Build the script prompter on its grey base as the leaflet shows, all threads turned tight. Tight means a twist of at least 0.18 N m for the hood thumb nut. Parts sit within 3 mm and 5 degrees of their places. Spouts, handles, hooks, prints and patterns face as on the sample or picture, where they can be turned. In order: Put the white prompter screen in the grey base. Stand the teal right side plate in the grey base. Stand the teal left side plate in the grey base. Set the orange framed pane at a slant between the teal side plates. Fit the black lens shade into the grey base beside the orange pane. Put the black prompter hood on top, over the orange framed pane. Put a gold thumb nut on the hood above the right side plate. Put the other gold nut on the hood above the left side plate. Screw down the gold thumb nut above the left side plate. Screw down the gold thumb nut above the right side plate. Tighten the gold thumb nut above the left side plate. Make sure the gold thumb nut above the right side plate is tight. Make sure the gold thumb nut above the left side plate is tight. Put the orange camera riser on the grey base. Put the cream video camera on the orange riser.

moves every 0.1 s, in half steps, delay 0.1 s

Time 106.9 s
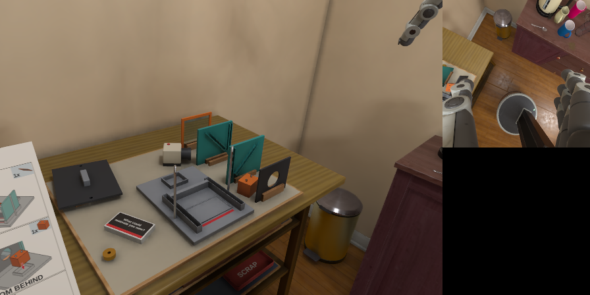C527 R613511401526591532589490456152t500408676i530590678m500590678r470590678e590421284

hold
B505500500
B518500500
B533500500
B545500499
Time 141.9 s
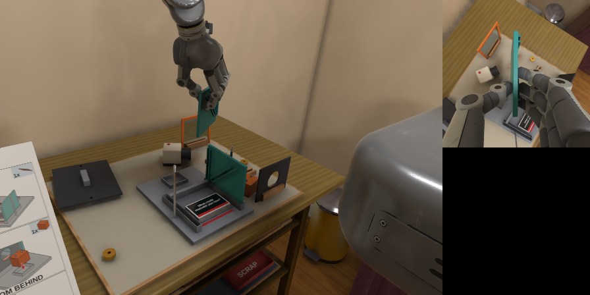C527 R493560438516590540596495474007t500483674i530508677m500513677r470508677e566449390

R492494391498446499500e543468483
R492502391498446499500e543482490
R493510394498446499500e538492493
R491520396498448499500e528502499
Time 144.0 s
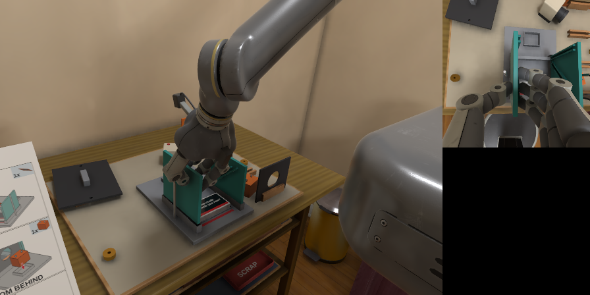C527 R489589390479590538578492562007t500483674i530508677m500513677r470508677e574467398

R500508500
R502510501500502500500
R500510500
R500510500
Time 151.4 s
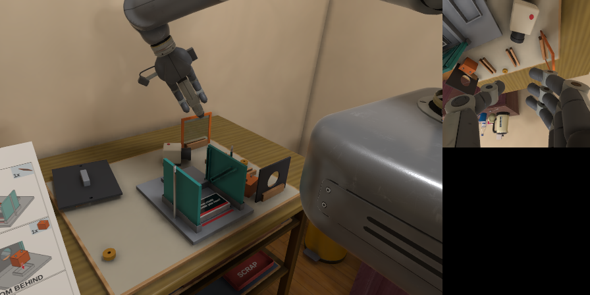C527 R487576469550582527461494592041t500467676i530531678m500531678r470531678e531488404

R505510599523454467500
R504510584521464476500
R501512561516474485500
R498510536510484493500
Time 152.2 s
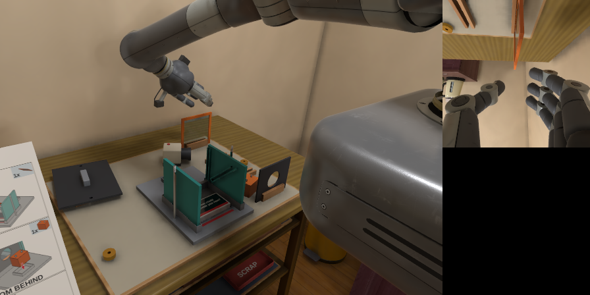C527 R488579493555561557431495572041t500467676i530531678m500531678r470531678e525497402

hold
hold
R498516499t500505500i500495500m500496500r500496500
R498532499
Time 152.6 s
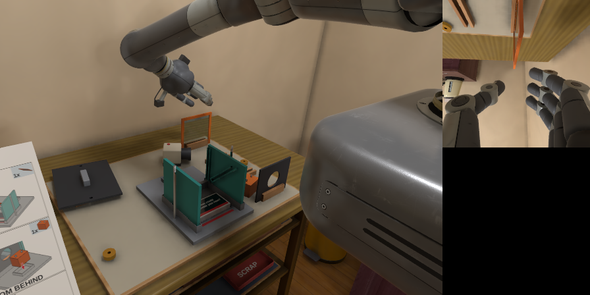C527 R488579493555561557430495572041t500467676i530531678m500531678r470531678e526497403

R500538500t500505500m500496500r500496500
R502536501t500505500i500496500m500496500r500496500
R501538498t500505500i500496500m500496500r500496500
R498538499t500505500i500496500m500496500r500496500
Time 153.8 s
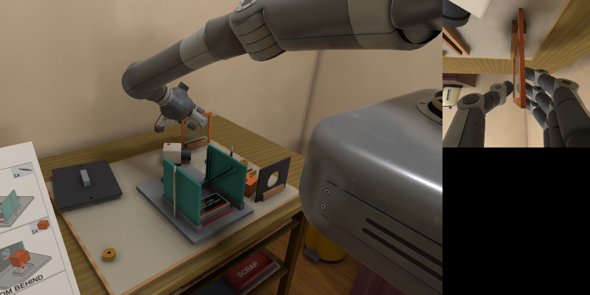C527 R488599492555561557430495572009t500484676i530516678m500517678r470516678e519512398

Rt500505500i500495500m500496500r500496500
Rt500505500i500495500m500496500r500496500
Rt500501500i500495500m500495500r500495500
Rt500499500i500499500m500495500r500501500
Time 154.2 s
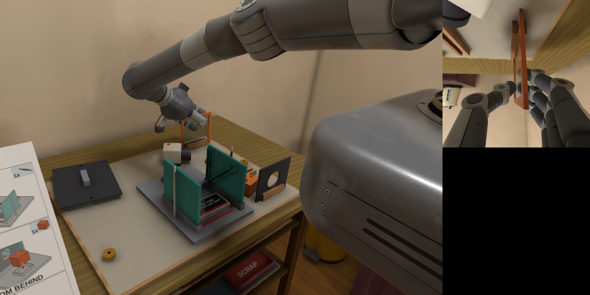C527 R488599492555561557430495572001t500488676i530511678m500512678r470513678e520512398

Rm500495500r500501500
Rt500509497i500497499m500499499r500497499
Rt500516493i500493497m500496497r500492497
Rt500520491i500491496m500493496r500490496
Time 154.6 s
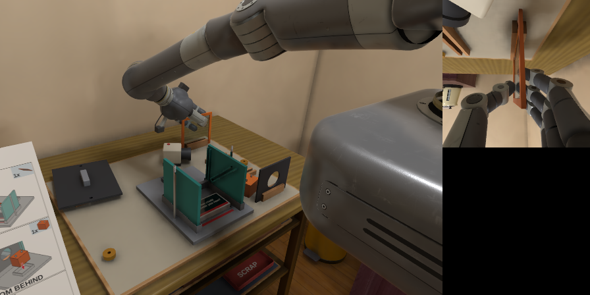C527 R488599492554561557430495572000t500489676i530510678m500510678r470512678e520512398

R500496500t500517491i500491496
R500474500t500516492
R501448498502500501500
R503418490506500505500i500491496e543428530
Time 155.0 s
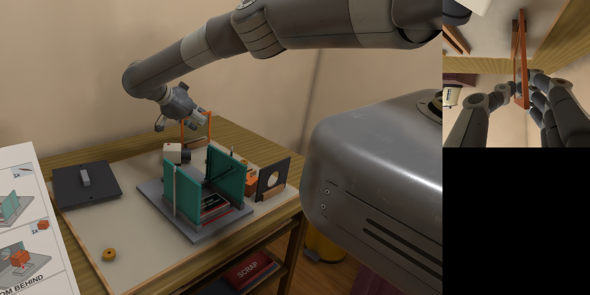C527 R488595492554561557430495571000t500490676i530510678m500510678r470512678e522507400

R506404479510502507500
R511408463511502508500
R516424446513502510500
R519436432516502509500
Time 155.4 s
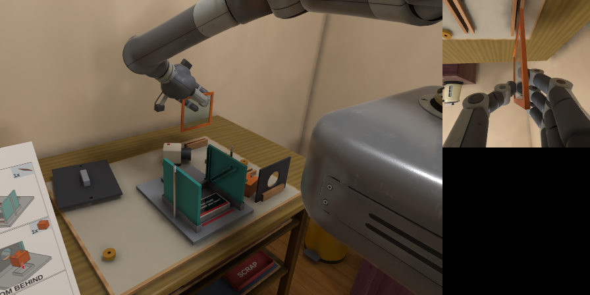C527 R489578488551560561431487571000t500490676i530510678m500510678r470512678e531491405

R524448418517504510500
R526458407518504513500e532420491
R529468396520504513500e522426484
R531478390522504514500e504432478
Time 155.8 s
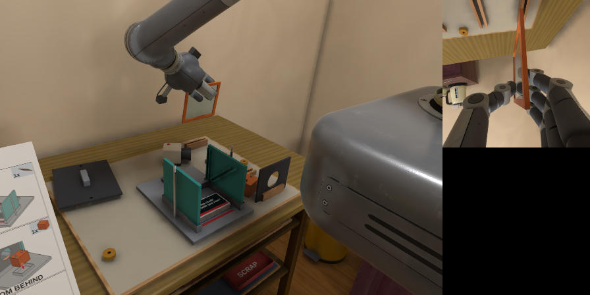C527 R495565468545555570434468568000t500490676i530510678m500510678r470512678e542467404

R530484387522504514500e491438476
R530490385522504514500e473448472
R530496385520504513500e456458469
R530500387520504513500e439468464
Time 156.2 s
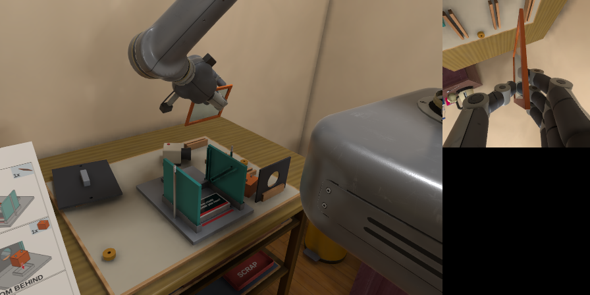C527 R501562443540547579439450561000t500490676i530510678m500510678r470512678e538455398

R529502386520504513500e427474460
R529504386519504512500e418484456
R529504386516504509500e410490449
R530504385512504507500e406496441
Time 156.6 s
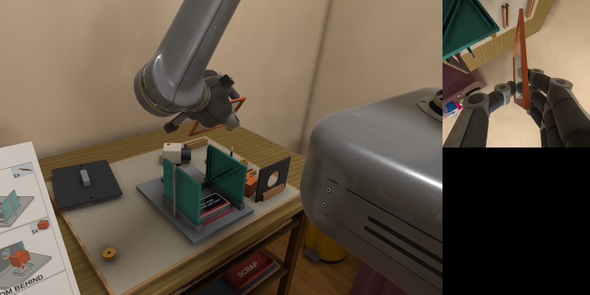C527 R508562418536539585446435553000t500490676i530510678m500510678r470512678e522450388

R529506386508504503500e410502439
R529510389e416510442
R528514393e419518441
R521520413500502500500e430528450
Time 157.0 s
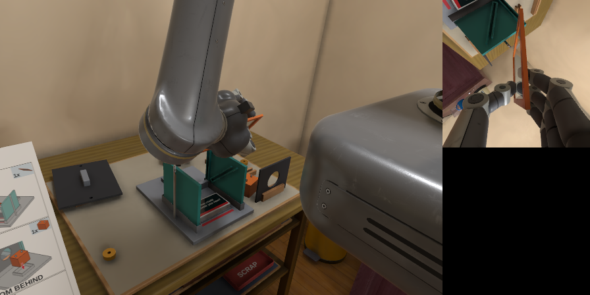C527 R515563393536536586448431550000t500490676i530510678m500510678r470512678e503451375

R505528451e452536474
R494530485e475532493
Re492518501
hold
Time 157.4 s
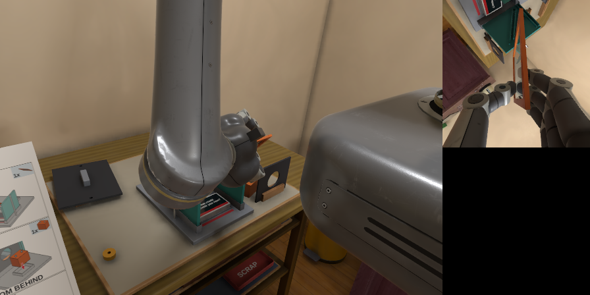C527 R516569384536536586448431550000t500490676i530510678m500510678r470512678e496457372

hold
hold
R501502498500500500500
R501504496504498501500
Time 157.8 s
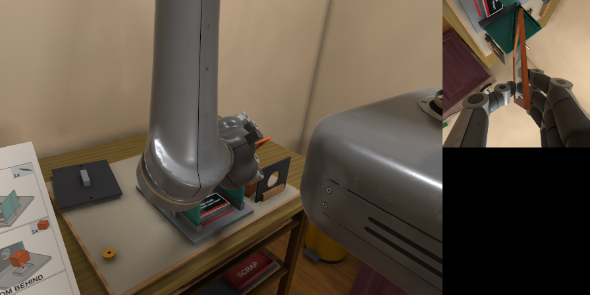C527 R516569384537536586448431551000t500490676i530510678m500510678r470512678e496457372

R499506494
R497506498503500500500
R495506504
R495506504
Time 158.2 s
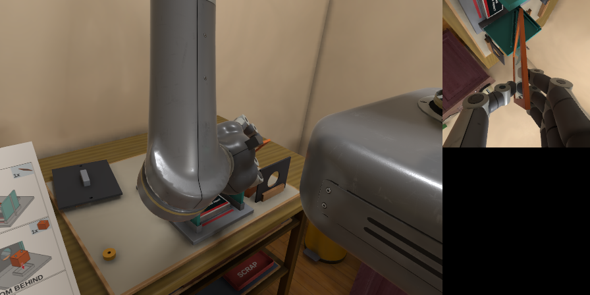C527 R515570384536534587448430549000t500490676i530510678m500510678r470512678e493460370

R495506504499498502500
R495506504
R496506505498498503500
R498506506498496503500
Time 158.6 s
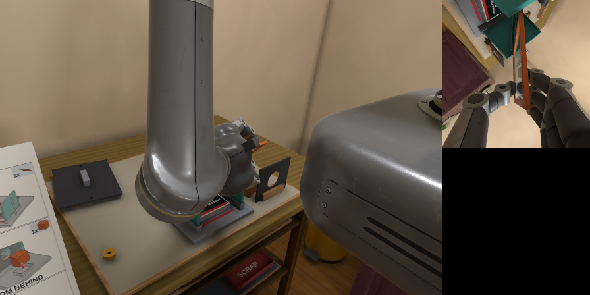C527 R514571385535534587448430549000t500490676i530510678m500510678r470512678e494460371

R500506507498496503500
R501506508498496503500
R502506507498496503500
R502506507498496503500
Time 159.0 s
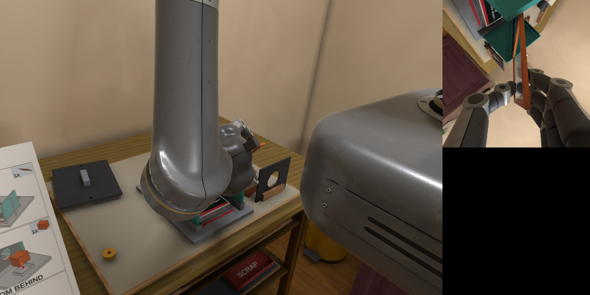C527 R514573386532537587448429548000t500490676i530510678m500510678r470512678e496461373

R502506507498498503500
R501508506e508508513
R500510503499498502500e502512507
R499510502e501510506
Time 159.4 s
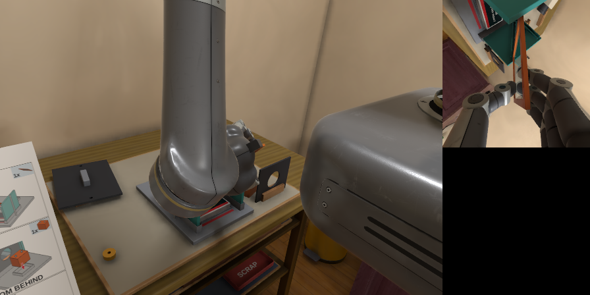C527 R514575388530539587449429549000t500490676i530510678m500510678r470512678e497462375

R499508502
R498508503
R498510503
R498508503
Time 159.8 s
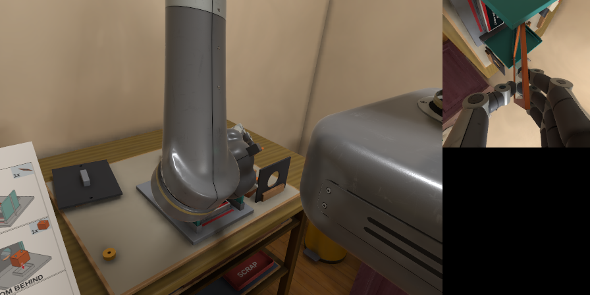C527 R514577388529539588449429548000t500490676i530510678m500510678r470511678e497464376

R496508505502500501500
R496508505
R496508505502500501500
R496508505503500502500
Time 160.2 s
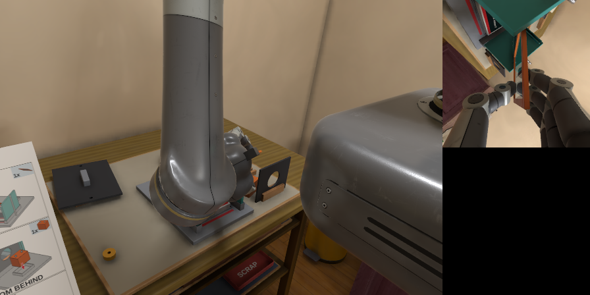C527 R513579389529538588449428548000t500490676i530510678m500510678r470511678e496466376

R498508503
hold
hold
hold
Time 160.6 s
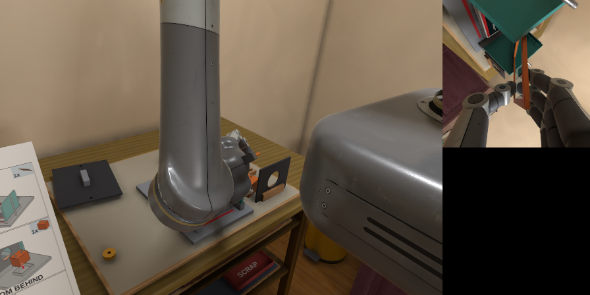C527 R512580390528537588450427547000t500490676i530510678m500510678r470511678e495467376

R496508505502500501500
R492516511503500502500
R488522513505500504500e495526506
R485526516
R481530521
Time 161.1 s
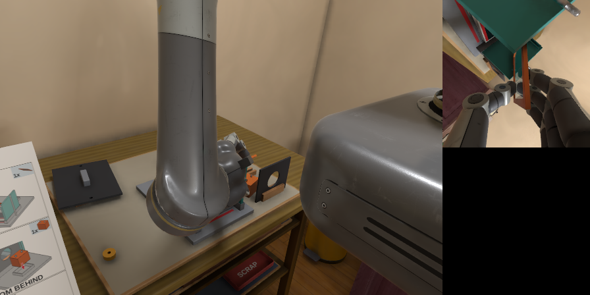C527 R510584392528535589452425545000t500490676i530510678m500510678r470511678e494472377

R479532524t500515493i500490496m500491496r500490496
R481532525
R481532525499498502500e510530517
R483528520e508526513
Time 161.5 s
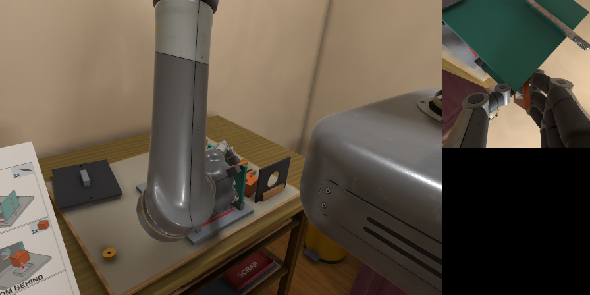C527 R506591398528535589452425545000t500490676i530510678m500510678r470511678e495479380

R486522515e506522509
R490514510e507512510
R495510506e504510505
Re502506501
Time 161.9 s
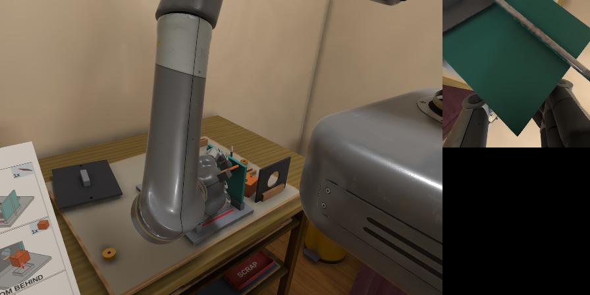C527 R503595401527535589452425545000t500490676i530510678m500510678r470511678e496482381

R500502500
hold
hold
R500500500
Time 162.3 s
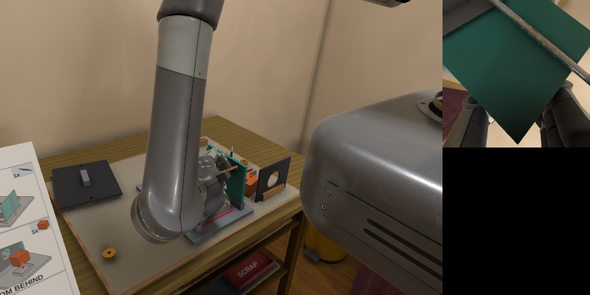C527 R503595401527536589452425545000t500489676i530511678m500511678r470512678e496482381

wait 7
Rt500511495i500493497m500494497r500493497
Rt500503499i500498499m500498499r500498499
Rt500499500i500501500m500501500r500501500
R501500498t500498500i500502500m500502500r500502500
Rt500497500i500503500m500503500r500503500
Rt500495500i500504500m500504500r500504500
Rt500486500i500512500m500512500r500512500
Rt500482500i500515500m500515500r500515500
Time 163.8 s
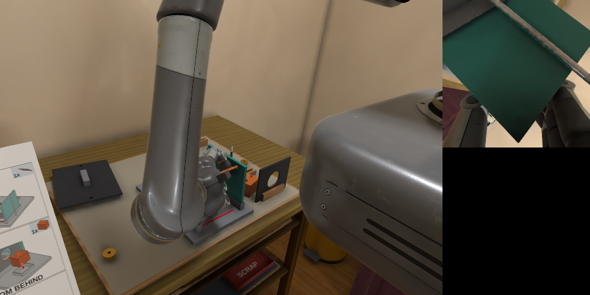C527 R503595401527536589452425545004t500486676i530514678m500514678r470515678e496482381

Rr500511500
Ri500507500r500505500
hold
hold
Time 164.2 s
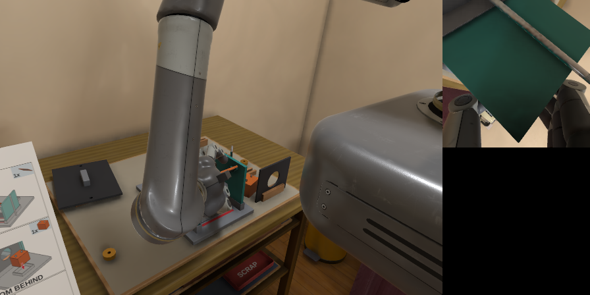C527 R503595401527536589452425545036t500469676i530529678m500528678r470529678e496482381

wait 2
R502496497
R512482487
R522464474
R536442459e493452477
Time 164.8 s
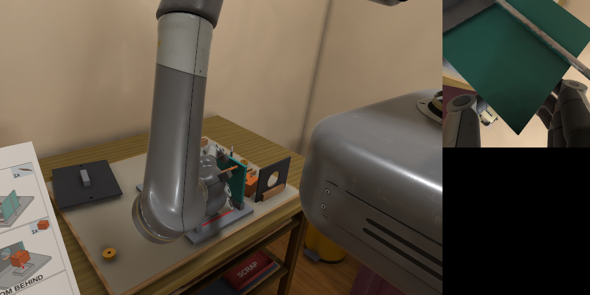C527 R505593399527536589452425545037t500469676i530529678m500529678r470529678e495478379

R540430457498498503500
R523434493486492512500e548404509
R505444529475486519500e597380534
R500452550470484523500e626374533
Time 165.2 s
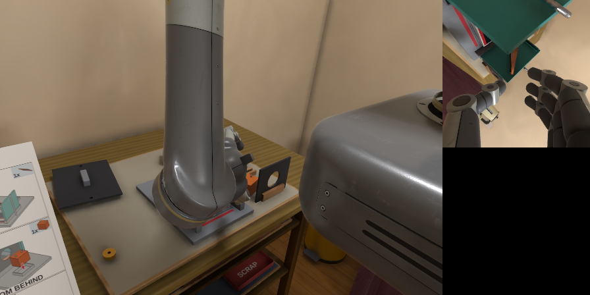C527 R510579394520544588454425548037t500469676i530529678m500529678r470529678e505458381

R494466561471484521500e626384516
R488480569474486518500e612402497
R487488573475486516500e609418492
R506490568475486516500e611428489
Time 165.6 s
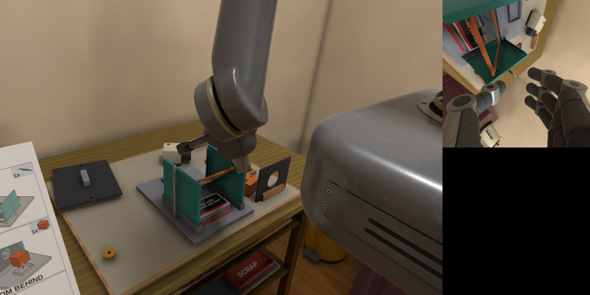C527 R509573406505561579459429557037t500469676i530529678m500529678r470529678e525440382

R532492557474486515500
R545492549474484515500
R547494541474484515500
R554496518473486512500
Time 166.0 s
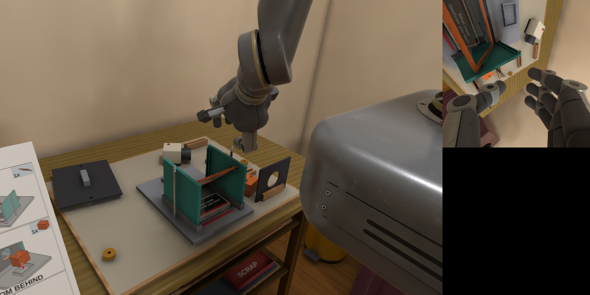C527 R514572420488576564460437567037t500469676i530529678m500529678r470529678e555424379

R557498498473486512500
R557498488472486514500
R557500491470486513500e596486473
R550504500466484512500e595500481
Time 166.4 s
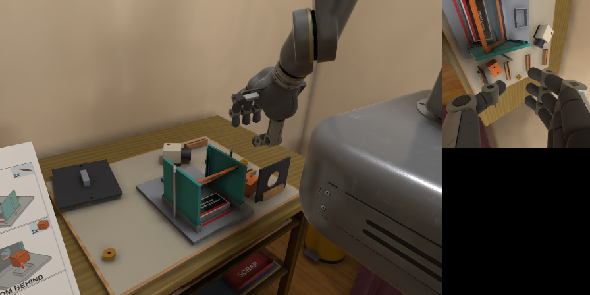C527 R525572419477584548458447573037t500469676i530529678m500529678r470529678e571420374

R542508507463482512500
R542508511463482512500
R541512519463482509500
R535524529461482508500
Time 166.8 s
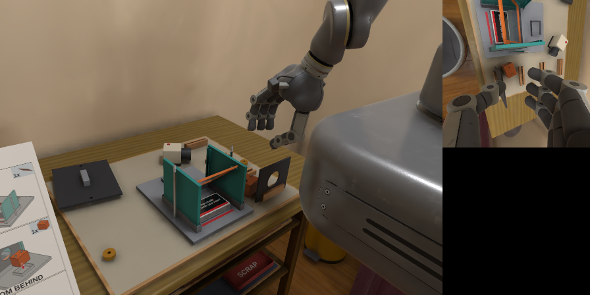C527 R536573419464592518451465580037t500469676i530529678m500529678r470529678e595425372

R531534539458482509500
R528540539460482507500
R519542527466486505500
R509540512476490502500
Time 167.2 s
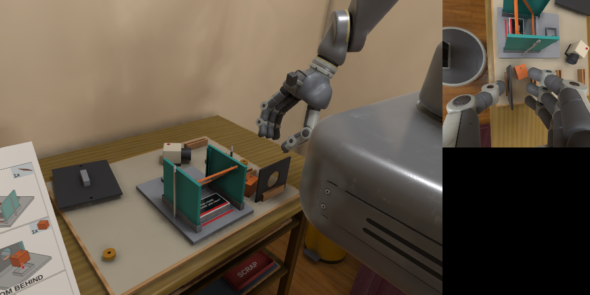C527 R542580425459591488442484580037t500469676i530529678m500529678r470529678e602438382

R500524503487494500500
hold
hold
R500498500
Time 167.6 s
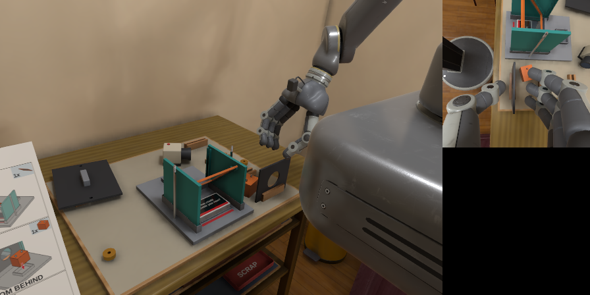C527 R543585426459588476438493578037t500469676i530529678m500529678r470529678e601447389

hold
Rt500501500i500499500r500499500
R500510500t500505500i500495500m500496500r500495500
R500524500
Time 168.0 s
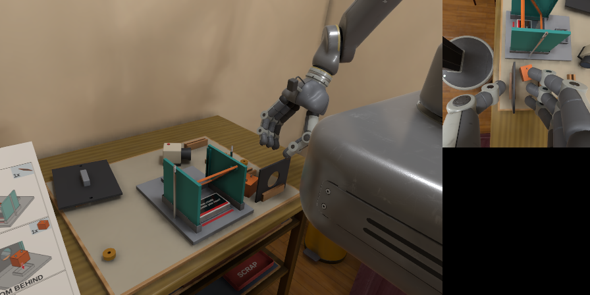C527 R543585426459588476438493578037t500469676i530529678m500529678r470528678e601448389

R500534500t500505500i500495500m500496500r500495500
R500538500t500505500i500495500m500496500r500495500
R500538500t500505500i500495500m500496500r500495500
R500536500t500505500i500495500m500496500r500495500
